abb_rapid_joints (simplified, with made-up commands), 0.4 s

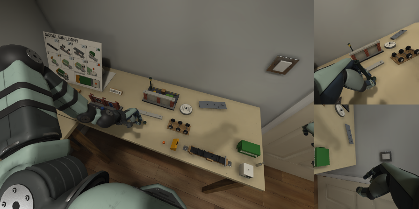R joints 158 21 -27 125 -13 15 -69, 475 -397 1111, 21 -42 -88, 90 43 1, 15, tips 13 20 105, 13 59 105, 5 36 63, -9 34 55. L joints 119 47 -4 127 -29 30 -43, 412 230 940, 6 -45 -89, -99 -12 -1, 4, tips 13 -26 105, 13 -49 106, 6 -37 58, -9 -34 52. Torso joints 845. Base. Head 21 55. Camera 122 26 1567, 54 20 -82, 35 -94 0
T_ROB_R: MoveAbsJ [157.9,21.5,-26.6,124.5,-13.4,15.0,-69.1], v10, fine, tool0;
T_ROB_R: g_MoveTo 14.8;
T_ROB_R: Set_thumb [12.7,20.2,104.6];
T_ROB_R: Set_index [13.1,58.7,105.4];
T_ROB_R: Set_middle [5.3,36.4,62.5];
T_ROB_R: Set_ring [-8.5,34.1,55.2];
T_ROB_L: MoveAbsJ [119.2,47.4,-3.9,127.2,-29.0,29.7,-43.0], v10, fine, tool0;
T_ROB_L: g_MoveTo 3.9;
T_ROB_L: Set_thumb [12.8,-26.3,105.0];
T_ROB_L: Set_index [13.2,-48.9,105.8];
T_ROB_L: Set_middle [5.7,-36.7,58.1];
T_ROB_L: Set_ring [-8.5,-34.2,51.8];
Set_torso [844.6];
Set_base [0.0,0.0,0.0];
Set_head [20.7,54.5];

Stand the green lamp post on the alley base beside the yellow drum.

T_ROB_R: MoveAbsJ [157.9,21.4,-26.6,124.4,-13.4,14.9,-68.9], v10, fine, tool0;
T_ROB_R: g_MoveTo 14.4;
T_ROB_R: Set_thumb [12.6,19.7,104.5];
T_ROB_R: Set_index [13.0,57.9,105.4];
T_ROB_R: Set_middle [5.2,36.5,62.7];
T_ROB_R: Set_ring [-8.5,34.0,55.3];
T_ROB_L: MoveAbsJ [130.2,57.0,-20.5,123.4,-31.5,25.8,-41.4], v300, fine, tool0;
T_ROB_L: g_MoveTo 0.7;
T_ROB_L: Set_thumb [12.8,-28.3,104.0];
T_ROB_L: Set_index [13.3,-46.6,105.3];
T_ROB_L: Set_middle [5.7,-36.7,61.1];
T_ROB_L: Set_ring [-8.5,-33.9,53.5];
Set_base [0.0,0.2,0.0];
